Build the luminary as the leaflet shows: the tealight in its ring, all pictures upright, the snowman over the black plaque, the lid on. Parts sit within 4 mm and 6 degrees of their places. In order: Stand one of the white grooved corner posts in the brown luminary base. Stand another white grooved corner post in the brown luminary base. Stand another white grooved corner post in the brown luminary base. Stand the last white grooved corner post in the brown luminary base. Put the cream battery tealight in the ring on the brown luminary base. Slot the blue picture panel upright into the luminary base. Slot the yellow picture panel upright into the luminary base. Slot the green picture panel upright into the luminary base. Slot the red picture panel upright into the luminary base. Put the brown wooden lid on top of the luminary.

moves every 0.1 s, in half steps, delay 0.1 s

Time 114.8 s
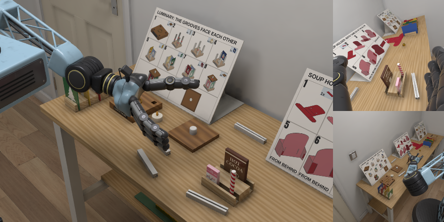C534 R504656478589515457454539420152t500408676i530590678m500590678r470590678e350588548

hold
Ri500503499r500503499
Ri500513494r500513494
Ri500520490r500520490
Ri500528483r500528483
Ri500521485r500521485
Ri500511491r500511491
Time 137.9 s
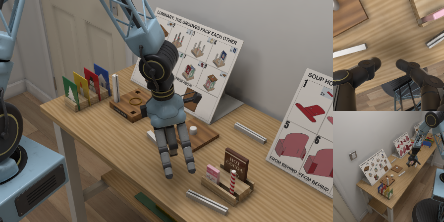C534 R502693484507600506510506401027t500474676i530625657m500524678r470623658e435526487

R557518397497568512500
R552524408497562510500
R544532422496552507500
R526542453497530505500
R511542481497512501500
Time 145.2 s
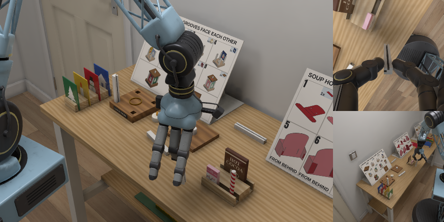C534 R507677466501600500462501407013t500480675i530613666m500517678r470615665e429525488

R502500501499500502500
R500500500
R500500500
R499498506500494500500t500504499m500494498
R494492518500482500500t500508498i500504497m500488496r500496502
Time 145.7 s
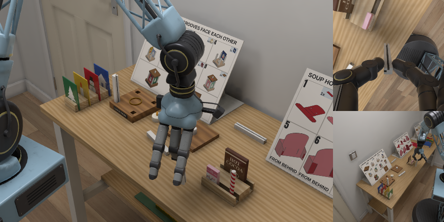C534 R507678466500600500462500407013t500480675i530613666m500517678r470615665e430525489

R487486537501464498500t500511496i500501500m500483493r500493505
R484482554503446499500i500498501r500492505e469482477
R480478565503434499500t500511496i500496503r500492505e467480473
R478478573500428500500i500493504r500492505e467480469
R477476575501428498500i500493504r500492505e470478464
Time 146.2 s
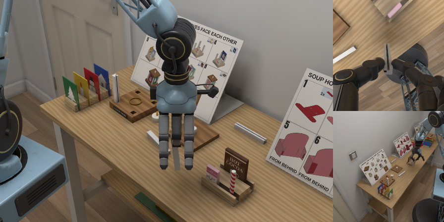C534 R503673479501600501509501400010t500482675i530610669m500515677r470604672e422520483

R477476575503426499500i500496503m500483493r500493504
R478478576503426499500i500494503r500496502
R478480576501426498500
R477482575501426498500i500501499r500498500
R477482575503426499500
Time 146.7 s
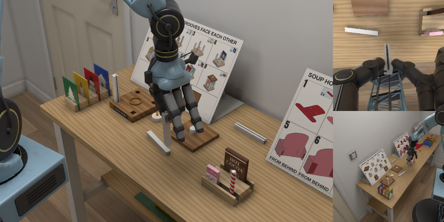C534 R497668498501600502568501427010t500482675i530598676m500515677r470597675e417517476

R477484575503426499500r500497501
R478486576502428497500
R478488576502426497500
R477490575502426497500
R478492573502426497500
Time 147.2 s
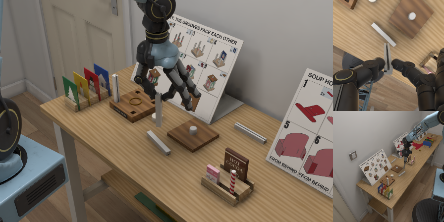C534 R492664517501600504599499483010t500482675i530603674m500515677r470594676e416516475

R477494575502428497500
R477496575502428497500
R478498576502426497500
R477500575502426497500
R477504575500426496500e504512528
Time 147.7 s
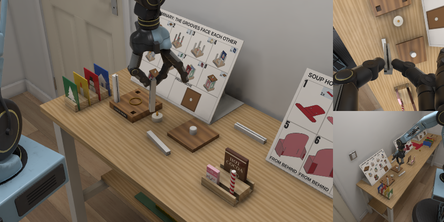C534 R486663536501600506588496546010t500482675i530603674m500515677r470594676e417518478

R478506573500426496500
R477508575500426496500
R479510574503428495500
R478512576503428495500
R477512575501426494500
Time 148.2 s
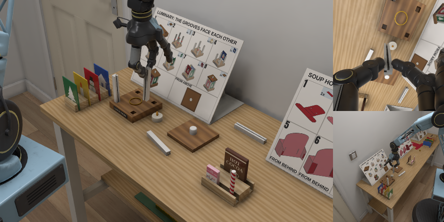C534 R480666555501600507542493590010t500482675i530603674m500515677r470594676e420521485

R477514575501426494500
R477516575501426494500
R478518573501426494500
R478518576501426494500
R477518575502428492500
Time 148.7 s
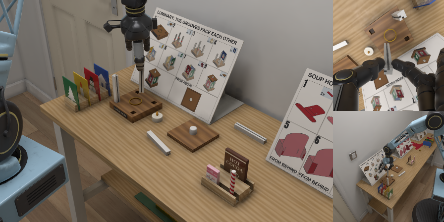C534 R474670574502600508478492597010t500482675i530603674m500515677r470594676e425526494

R478520573502430492500
R478518568501432494500e514526536
R483522555500444496500e515526534
R490530536502466497500
R495530516502484497500
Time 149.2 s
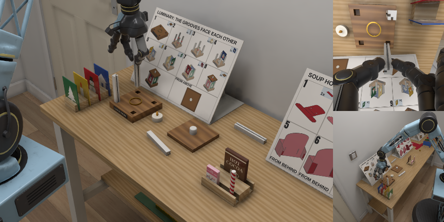C534 R470676589502600509432494573010t500482675i530603674m500515677r470594676e429533502

R500518504
hold
hold
hold
hold
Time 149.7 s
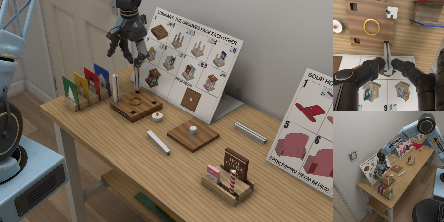C534 R470678590502599510431494572010t500482675i530603674m500515677r470594676e429534504

R501506498500502500500
R501512498500504500500
R499518497500504500500
R499516497500504500500
R499512497
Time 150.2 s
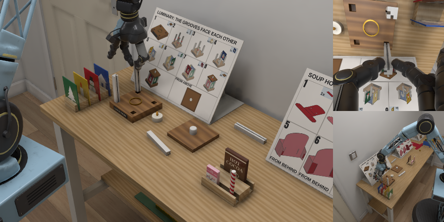C534 R470681590503599510433495574010t500482675i530603674m500515677r470594676e429535505

R501512498
R500514500
R500516500
R500518500
R501520498
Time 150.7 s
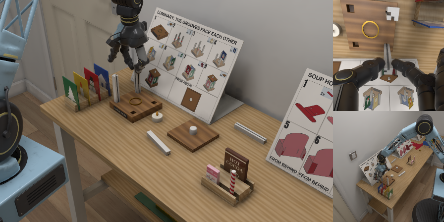C534 R470685590503599510433495574010t500482675i530603674m500515677r470594676e430536507

R501514498
hold
hold
R500504500t500505499i500503498m500491497
Rt500499500i500501500m500499500
Rm500501500
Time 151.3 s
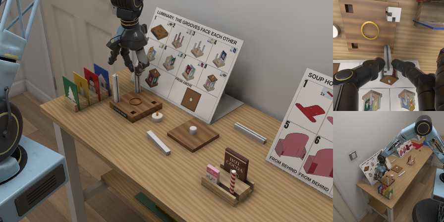C534 R470686589503599510433494574011t500481675i530602674m500515677r470594676e431537508

hold
R500498500t500500499i500501500m500501499
R500496500t500499500m500501500r500502499
Rt500494500i500503498m500505500r500506497
R499494497t500493500i500509494m500507500r500516491
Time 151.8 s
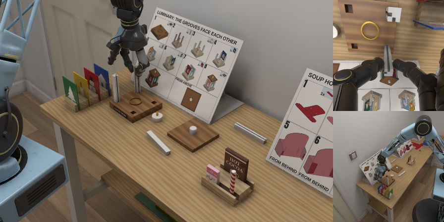C534 R470686589503599510433495574015t500479675i530603673m500518678r470595676e431537507

R490484482t500495500i500516489m500505500r500517491
R482472464500502500500i500512491r500516490
R488454442505510496500r500514490
R512444428510520494500i500505496r500511491
R553442422517534491500r500508493
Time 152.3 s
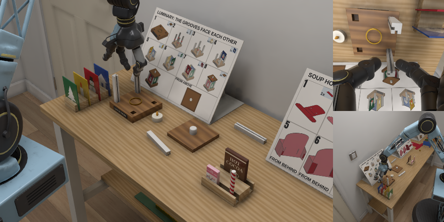C534 R468680581505599512436494577026t500474675i530613667m500524678r470618662e426528497

R589448425522544490500
R609456430524550491500i500505496
R613460432525550494500i500505496r500501499
R614466430524550495500i500505496
R615472429521552496500i500505496r500501500
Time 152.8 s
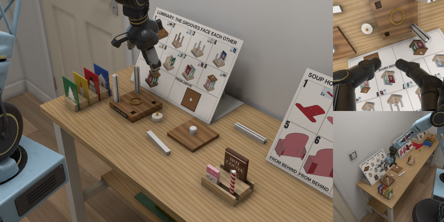C534 R491667564519594527469480593026t500474675i530619662m500524678r470624657e426520480

R616478430517552499500i500505496
R618484431515550502500e523502488
R619494429509550508500
R619502429506550513500
R620508432500550519500
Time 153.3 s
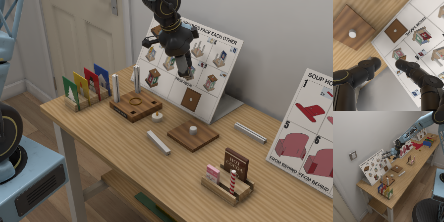C534 R521663546529592527513468594026t500474675i530624657m500524678r470625657e434521477

R622516433497552524500
R617522437490550529500
R609530442485546533500
R601542451483540532500
R591560461483534529500e612586534
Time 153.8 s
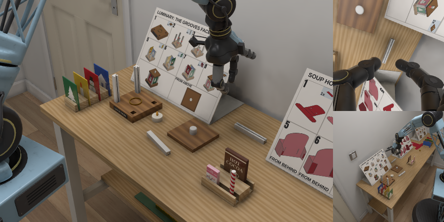C534 R547668531517598513554480582027t500474675i530625657m500524678r470625657e449531486

R583580470484528523500e618590517
R576600478488520516500
R566612491492512509500
R553614501496506502500
R540598503500504500500
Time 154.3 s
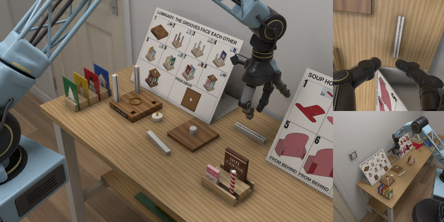C534 R567689523499600499573502569027t500474675i530625657m500524678r470625657e476555494

R527574502
R514546504
R505520503
hold
hold
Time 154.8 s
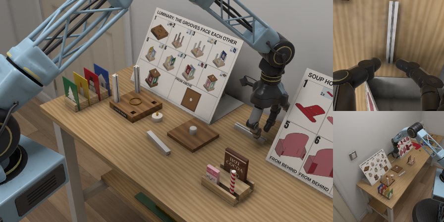C534 R573706524498600499574502567027t500474675i530625657m500524678r470625657e485568497

hold
hold
R501516503
R501532505500502500500
R501540505
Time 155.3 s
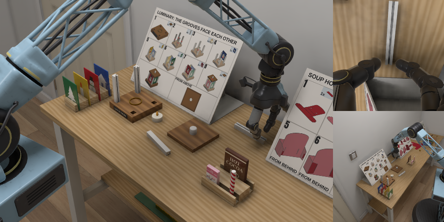C534 R573707524498600499574502567027t500474675i530625657m500524678r470625657e485568497

R501528503
R498514499
hold
R500500500
hold
hold
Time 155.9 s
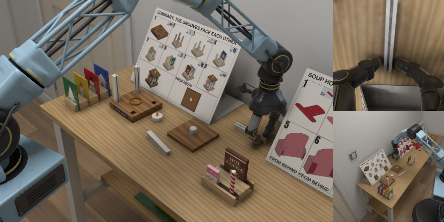C534 R574713525498600499574502567026t500474675i530625657m500523677r470625657e487572498

R500504500
R500506500
Rm500501501
Rt500502500i500499501m500498500
Rt500505499i500496504m500493498r500497503
Rt500508498i500493506m500488497r500492507
Ri500492507m500490497r500491508
Rt500500501i500504496m500504502r500503497
R499500502t500499501i500507494m500503502r500506495
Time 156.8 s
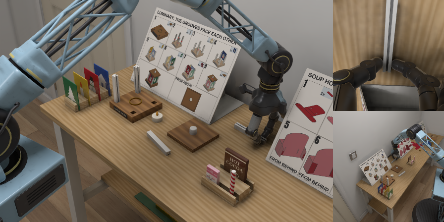C534 R574713524498600499574502567013t500478674i530616664m500515675r470618663e487572498

R499498502t500502500i500504496m500497500r500503497
Rt500506499i500494505m500490497r500493505
Rm500492498
Rt500500501i500492506m500501501r500492506
Rt500498501i500496503m500504502r500493505
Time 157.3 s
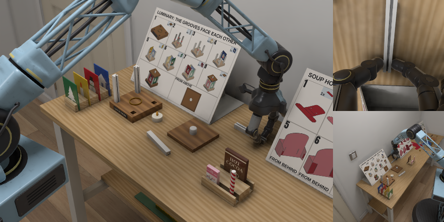C534 R573713525498600499574502567012t500479675i530617664m500515677r470616664e487572498

Ri500500499m500502500r500498501
R501500498t500499500i500501499m500499500r500502499
R501500498498502499500t500502500
Rm500498500
R499500502500500500500
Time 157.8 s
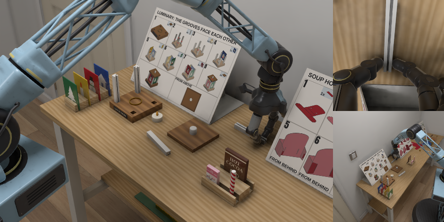C534 R574713525499600498575502566015t500479676i530615665m500516678r470615665e487572499

Rm500498499
Rm500497499
hold
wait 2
R498476499501500498500
R498446499
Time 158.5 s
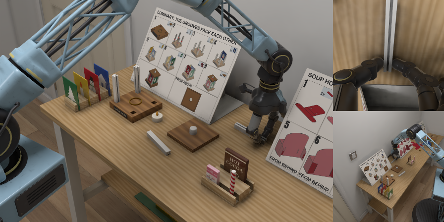C534 R573712525498600499575502566013t500479676i530615665m500516677r470615665e487571498

R498410499502500497500
R498392499
R501384498e463442485
R501388498e466452487
R499412502e474464489
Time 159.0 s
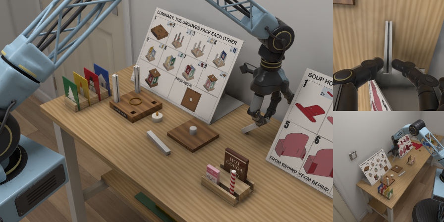C534 R573688524501600500575500566013t500479676i530615665m500516677r470615665e478557494

R499438502e483478490
R500468500e493490496
hold
hold
hold
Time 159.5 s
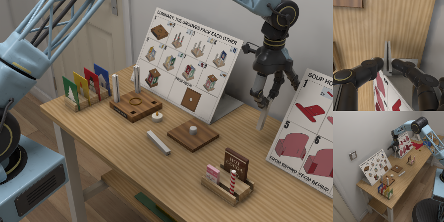C534 R573677524500600500575500566013t500479676i530615665m500516677r470615665e476554493

hold
R483486513t500505498m500494498
R462472524t500509497i500496503m500489496r500497502
R428462531500492500500t500512496i500492505m500485494r500494504
R403464526501484498500i500492505m500485494r500492505
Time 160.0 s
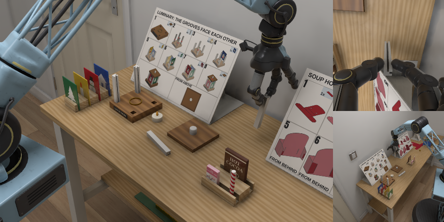C534 R569674527500600500575500567010t500481675i530613666m500515677r470614666e470549493

R381480513501472498500i500492505m500484494r500492505
R367494500501462498500i500492505r500492505
R362506493501454498500i500492505r500492505
R361506499502450497500i500493503r500493504
R361506506502448497500
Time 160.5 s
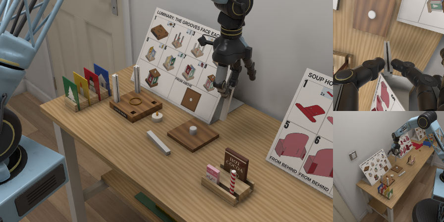C534 R541671530502600501555498584009t500482675i530601673m500514677r470603673e454535487

R363506516502446497500i500497501
R366508530502442497500i500497501r500498500
R373508545500436496500
R386508567500432493500r500498501
R399510587500430493500r500498501
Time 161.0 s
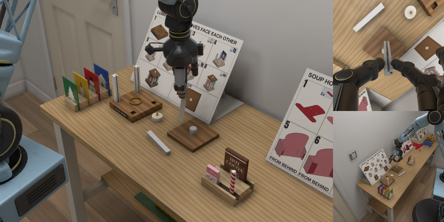C534 R507673535506600505508494600009t500482675i530595676m500514677r470597675e438523479

R418510607500430493500e481508533
R435510617500430493500
R453510621499436490500
R468510609501444491500
R482520578501462494500
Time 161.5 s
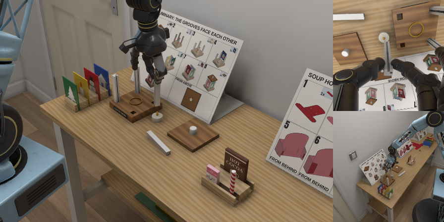C534 R487676564509599509445498584009t500482675i530594676m500514677r470595676e434527489

R493528540501482498500
R499522513501494498500
hold
hold
R501498498502502501500
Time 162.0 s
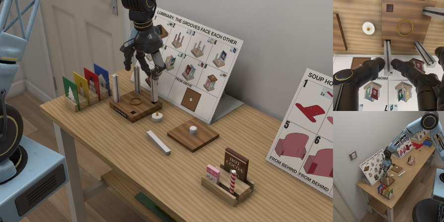C534 R485680572510599510434499575009t500482675i530594676m500514677r470595676e436530494

R501500498
hold
R498502499502498501500
R498506499506498501500
R498510499
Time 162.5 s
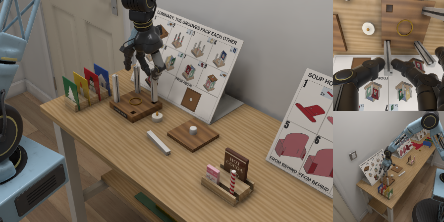C534 R485680572509599512434497575009t500482675i530594676m500514678r470595676e437530493

R498512499504500500500
R500514500
R501516498
R501518498
R500522500
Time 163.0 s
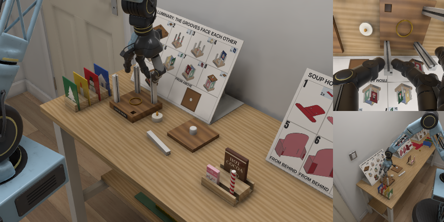C534 R485684572509599514434495575010t500481675i530594676m500515678r470595676e439531494

R500520500
hold
R498502499
hold
hold
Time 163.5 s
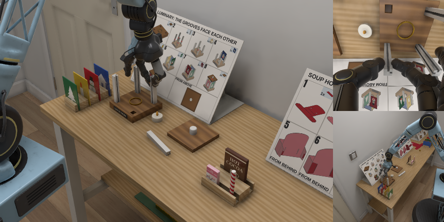C534 R485687572509599514434495575010t500481675i530594676m500515678r470595676e440532495

R500504500t500507497m500487495
Rt500503499m500495498
Rt500499500m500501500
R500502500
R500498500t500499500
Rt500499500m500500499
R500496500t500497500i500502499m500503500r500502499
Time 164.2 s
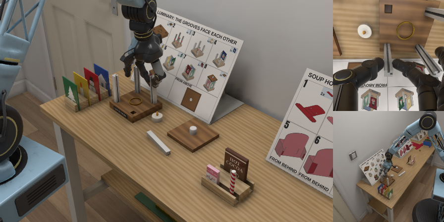C534 R485687572509599514434495575014t500480676i530594676m500517678r470595676e440532495

R499496497t500493500i500511495m500508500r500511494
R490486482i500517491r500517491
R479476464500498500500t500496500i500517490m500504500r500517490
R470468445502488497500t500499500i500516489r500516489
R473472433503474490500i500513491r500513490
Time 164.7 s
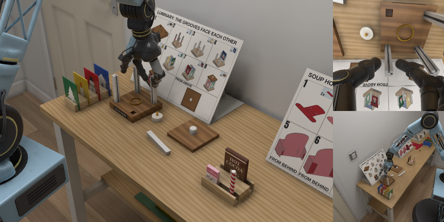C534 R482683567509598515433495574027t500473676i530612667m500524678r470612667e436527489

R485490431503454483500i500510493
R500508437502440480500i500505496r500505496
R509520445498434480500i500502498
R512520444493432480500i500502498r500501499
R510520443487432483500
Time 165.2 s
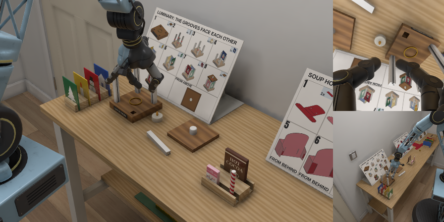C534 R480683553515596522410504543027t500473676i530623659m500524678r470624657e436522478

R511520446484434488500i500503497
R514520450480438495500r500503497
R513518452478440498500
R510518455475442504500e551514481
R511518458474444508500
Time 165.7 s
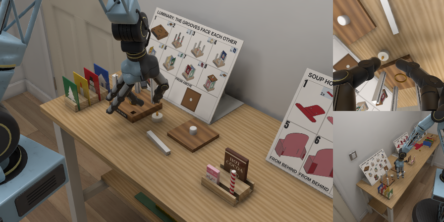C534 R483688539511598515403514480027t500473676i530622659m500524678r470622659e447524470

R510538464475452511500
R509570473480464509500
R505586484489478507500
R500572496
R500542496500498500500
